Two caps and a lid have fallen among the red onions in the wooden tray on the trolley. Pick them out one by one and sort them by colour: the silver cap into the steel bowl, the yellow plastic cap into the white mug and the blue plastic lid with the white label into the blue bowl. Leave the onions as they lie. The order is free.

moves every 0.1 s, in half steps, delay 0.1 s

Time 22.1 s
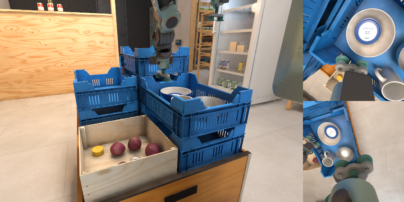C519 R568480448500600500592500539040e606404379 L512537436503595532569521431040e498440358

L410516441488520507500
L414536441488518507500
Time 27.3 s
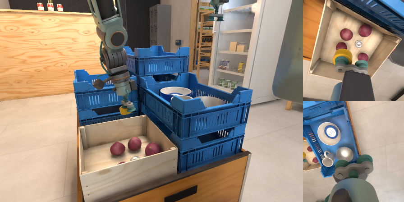C519 R568480448500600500592500539040e606404378 L482555396521598500556488418000e470442347

L589430509485476479500
L589434511485478479500
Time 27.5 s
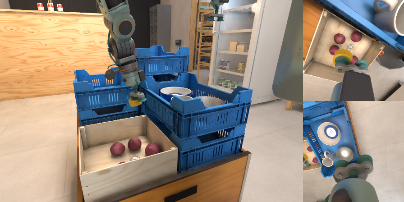C519 R568480448500600500592500539040e606404378 L491547397527596500562482424000e470438345

L595438512483476479500
L599446512483476477500
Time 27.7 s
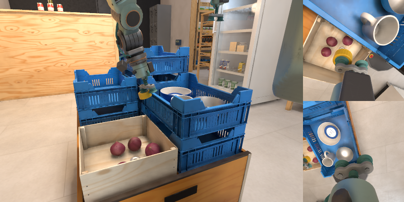C519 R568480448500600500592500539040e606404378 L501540398533595499568476431000e471434344

L601458512481476477500
L599470510479474477500
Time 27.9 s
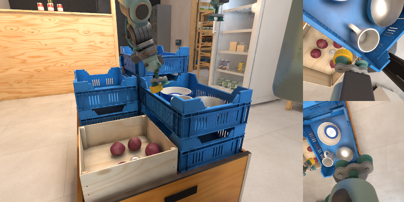C519 R569480448500600500592500539040e606404378 L511534399539592497572468439000e472433344

L593482506476474475500
L574494499474476476500
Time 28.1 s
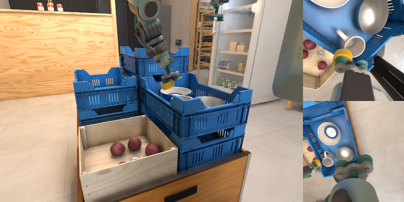C519 R568480448500600500592500539040e606404378 L522531400545589495576459449000e473434345

L552502493475476480500
L533506490479480483500
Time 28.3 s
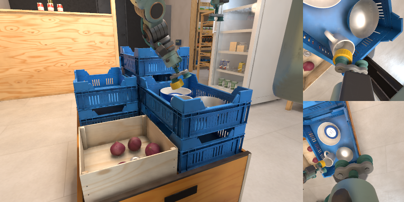C519 R568480448500600500592500539040e606404378 L529531400551586492577450460000e473437347

L519506489485486485500
L508504494491494489500
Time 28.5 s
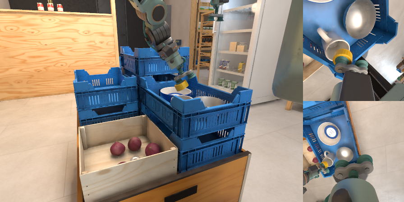C519 R568480448500600500592500539040e606404378 L532532399555583490578445469000e472440347

L502502498495498490500
L500500500497500490500
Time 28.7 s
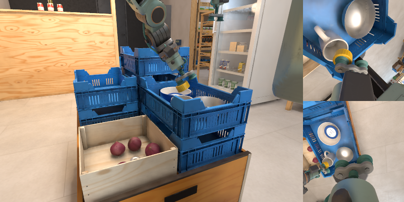C519 R568480448500600500592500539040e606404378 L533532398556582489577443472000e471442347

L500500500
L500504498498502492500
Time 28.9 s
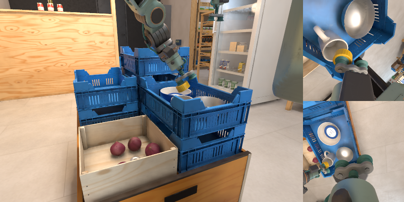C519 R568480448500600500592500539040e606404378 L533532398558581489576442472000e471443347

L500528498e494526506
L498552498498500494500e497540512
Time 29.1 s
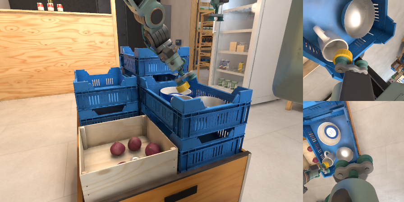C519 R568479447500600500592500539040e606404378 L533533398558581489576442472000e471443347

L498566498498498494500e497550514
L498566498e497552512
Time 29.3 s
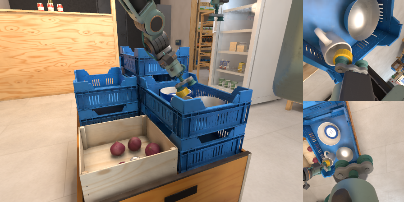C519 R568480448500600500592500539040e606404378 L532540398558581489576442472000e471446349

L500552500500500500500e499542510
L500536498500500500530
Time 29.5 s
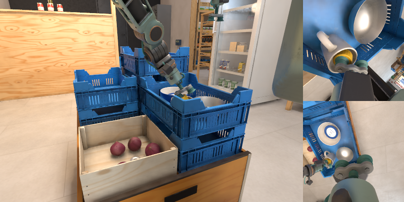C519 R568480448500600500592500539040e606404378 L532546398558581489576442473000e471451350

L500516500
hold
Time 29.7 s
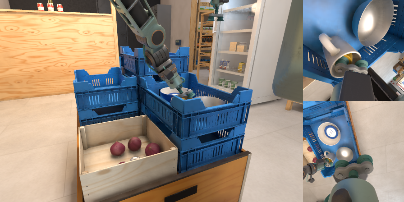C519 R568479448500600500592500539040e606404378 L532550398556582490578443472000e472454351

hold
hold
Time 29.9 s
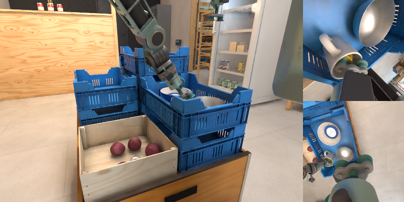C519 R568480448500600500592500539040e606404378 L532550398556582490578444472000e472454352

hold
hold
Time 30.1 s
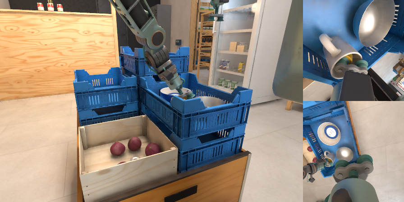C519 R568480448500600500592500539040e606404378 L532550398556582490578444472000e472454352

hold
hold
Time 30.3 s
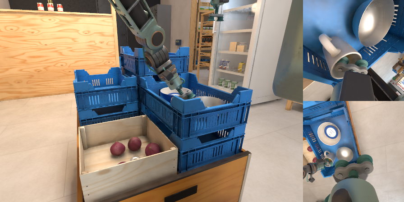C519 R568480448500600500592500539040e606404378 L532550398557581489577443472040e472454352

hold
hold
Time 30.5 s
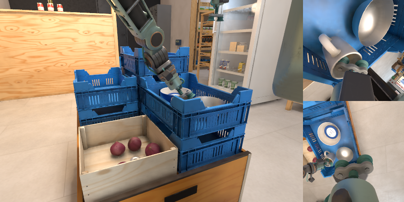C519 R568480448500600500592500539040e606404378 L532550398558581489576442473040e471455351

hold
L500488500
L500474500
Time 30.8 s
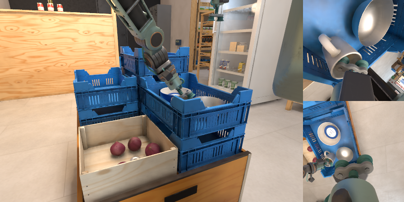C519 R568480448500600500592500539040e606404378 L532550398558581489576441473040e471455351

L496454498
L488442495502504502500
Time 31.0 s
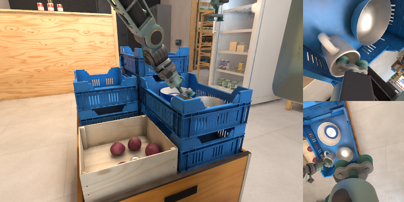C519 R568480448500600500592500539040e606404378 L532547398558581489576441473040e471453351

L457446485508512507500
L426460474517520513500
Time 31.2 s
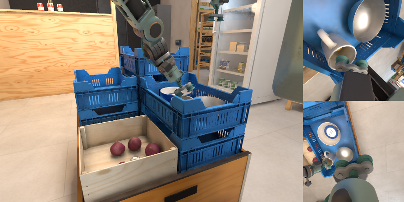C519 R568480448500600500592500539040e606404378 L531541398558581489576442471040e470448349

L412478467519524517500
L410496464519526517500
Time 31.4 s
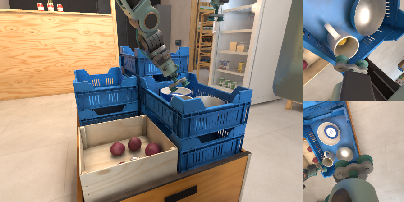C519 R569480448500600500592500539040e606404379 L524537395553584490577447463040e468441345

L416520465517526519500e489472477
L426540467515528521500e495488490
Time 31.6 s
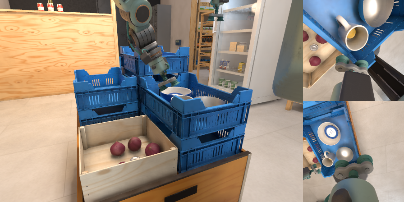C519 R568479447500600500592500539040e606404379 L514536391547588492576455452040e466436341

L438560470513528521500e508502507
L450578473513526523500e515514519
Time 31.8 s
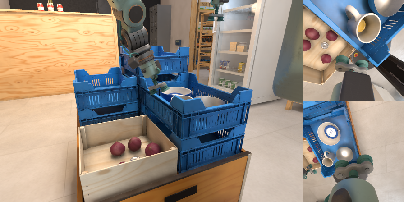C519 R568480448500600500592500539040e606404379 L506540387539592493573464442040e465435340

L461590478511526523500e520532531
L465596480511526523500
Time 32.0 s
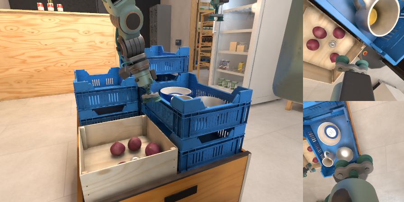C519 R568480448500600500592500539040e606404378 L500548385531595494570473434040e467436342

L467600480509526523500
L469600480509526523500
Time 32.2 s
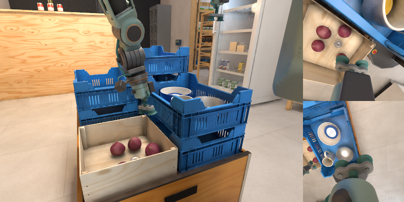C519 R568480448500600500592500539040e606404378 L496558383523597496565481426040e469441345

L471596482507524524500
L473590484507522522500
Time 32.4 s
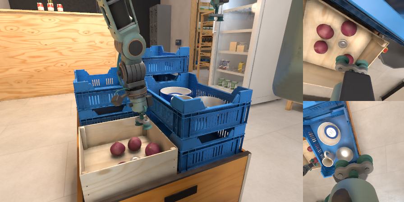C519 R568480448500600500592500539040e606404378 L493570380514599497559489420040e472447350

L479572487505518518500
L487552491503514512500
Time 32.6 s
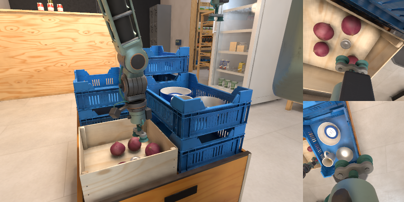C519 R568480448500600500592500539040e606404378 L490579379506600499552496415040e475454353

L494526496502508508500
hold
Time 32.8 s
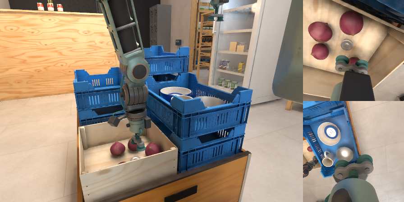C519 R568480448500600500592500539040e606404378 L488585378501600499548499412040e477458355

hold
L500500500
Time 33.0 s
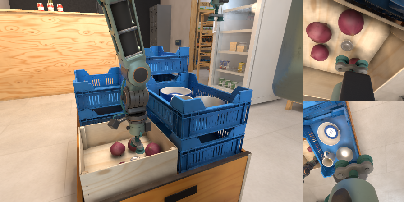C519 R568480448500600500592500539040e606404378 L488587377500600500547500412040e478459356

L500504500
L502518500
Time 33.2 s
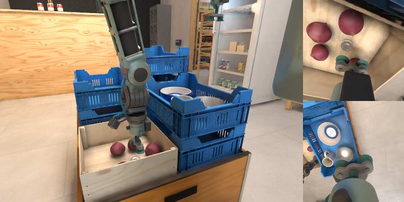C519 R568480448500600500592500539040e606404378 L488587377500600500547500412040e478459356

L502536502
L502556502
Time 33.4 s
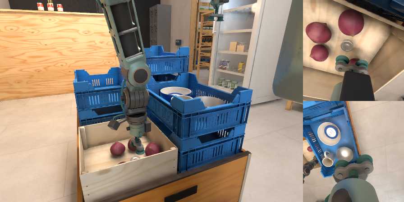C519 R568480448500600500592500539040e606404378 L488588378500600500547500412040e478461356

L502564502e500564504
L502556500
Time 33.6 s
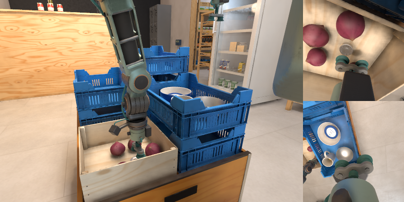C519 R568480448500600500592500539040e606404378 L488594378500600500547500412040e479466357

L500540498
L500526500
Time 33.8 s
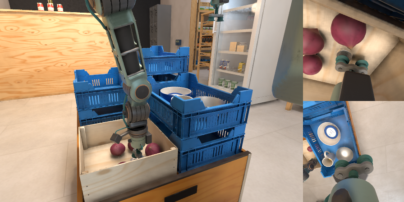C519 R568480448500600500592500539040e606405378 L489600378500600500547500412040e479473357

L500516500
hold
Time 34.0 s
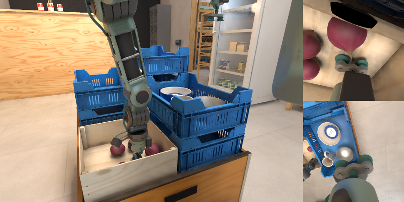C519 R568479448500600500592500539040e606405378 L489603378500600500547500412040e479476357

L500502500
L500500500500500500460
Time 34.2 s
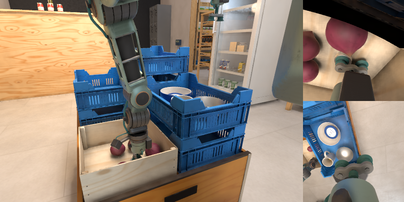C519 R568480448500600500592500539040e606405378 L489604378500600500547500412040e479477357

hold
hold
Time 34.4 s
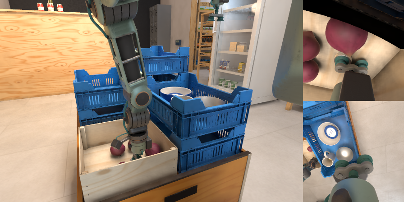C519 R568480448500600500592500539040e606405378 L489604378500600500547500412040e479477357

hold
hold
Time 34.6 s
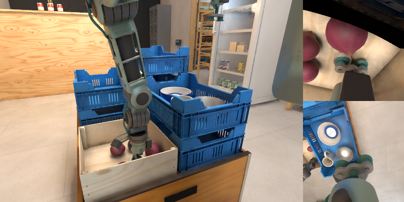C519 R568480448500600500592500539040e606405378 L489604378500600500547500412000e479477357

hold
hold
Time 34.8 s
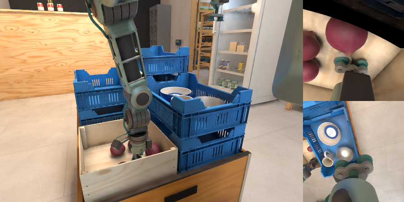C519 R568480448500600500592500539040e606405378 L489604378499600502547502412000e479477357

hold
L500476500
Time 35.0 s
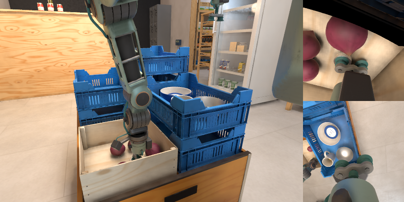C519 R568480448500600500592500539040e606405378 L489604378499600503547503412000e479477357

L502450500494500496500
L508422503492498495500
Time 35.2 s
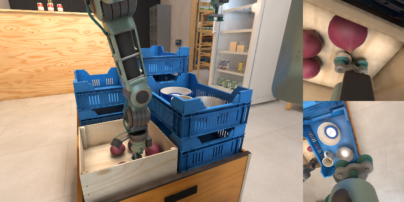C519 R568480448500600500592500539040e606405378 L489601378499600503547503412000e479475357

L513402509491496491500
L517392515489494487500
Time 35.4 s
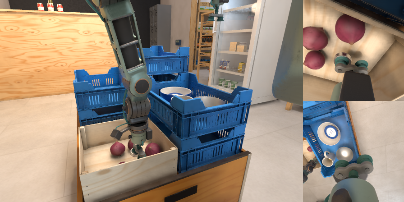C519 R568480448500600500592500539040e606405378 L490592379501600503548502413000e478467356

L521392517489494485500e487414479
L525392518489492483500e486420475
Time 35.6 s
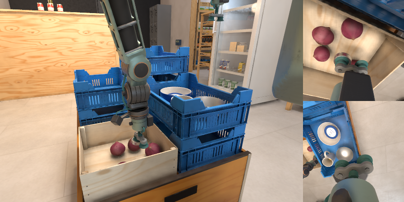C519 R568480448500600500592500539040e606405378 L492580380505600502551499414000e477457355

L527392518487492483500e486426471
L527392520487492483500e492430470
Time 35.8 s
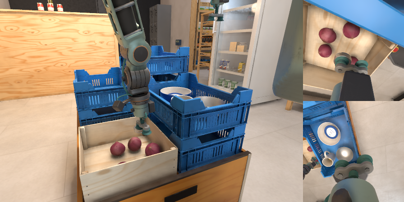C519 R568480448500600500592500539040e606404378 L494569382510599500554495416000e475448352

L529394522487492483500e496436470
L538398526487492481500
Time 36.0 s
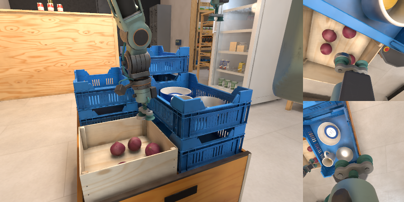C519 R568480448500600500592500539040e606404378 L497557385515599498556490418000e474440348

L546402529487490481500
L562418534487490481500
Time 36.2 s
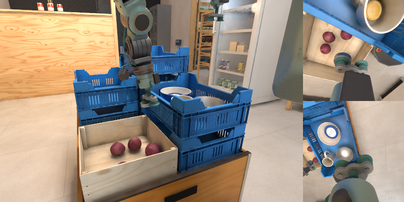C519 R568480448500600500592500539040e606404378 L501546387521598496558485420000e474433345

L577438539487490483500
L589462545487488483500
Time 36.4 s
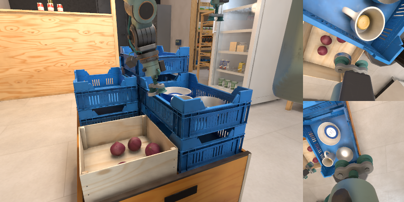C519 R568479447500600500592500539040e606404378 L508538391527596495561479423000e475429343

L599480548487488485500
L603494548487490485500
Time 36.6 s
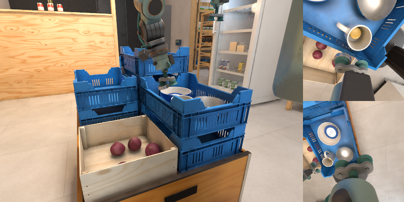C519 R568479448500600500592500539040e606404378 L518534396531595493564474427000e478429345

L605504546487490485500
L605514544487488485500
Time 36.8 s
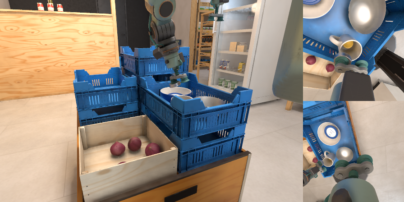C519 R568480448500600500592500539040e606404378 L529534401535593492566469431000e483432349

L603522540487488485500
L598532536487490485500
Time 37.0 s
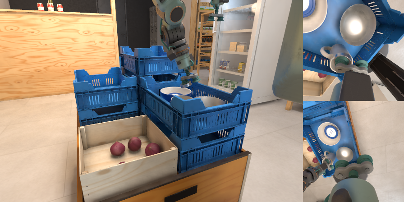C519 R568480448500600500592500539040e606404378 L541535406539591490568464436000e489437354

L592538530487490485500
L576534523489492487500
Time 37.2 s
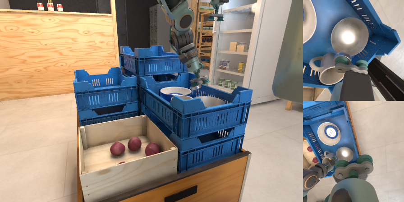C519 R568480448500600500592500539040e606404378 L551539409543589488569459440000e494444358

L553526517491494489500
L527514508
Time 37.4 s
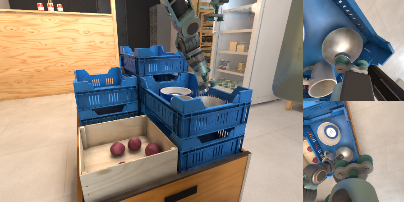C519 R568480448500600500592500539040e606404378 L558542412546588488570455444000e499450361

L508506502
hold
